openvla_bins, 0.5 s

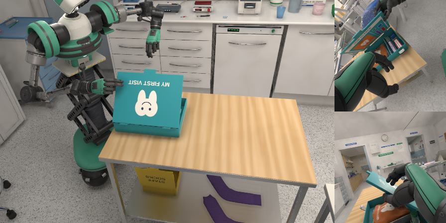R -236 -136 1374, 92 1 39, 39 -3 -92, 28, tips 15 25 124, 23 69 125, 6 68 125, -10 40 66, -21 39 59. L -90 -338 1613, 5 78 62, 27 -61 74, 40, tips 15 -19 124, 24 -74 126, 7 -74 125, -10 -40 66, -21 -39 59. Base. Camera 1739, -6 -79 -62

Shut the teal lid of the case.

135 133 164 84 125 141 73 128 128 128 128 128 128 128 128 128 128 128 128 128 128 128 128 128 128 128 128 128 106 128 128 128 128 128 128 128 128 128 128 128 128 128 128 128 128 128 128
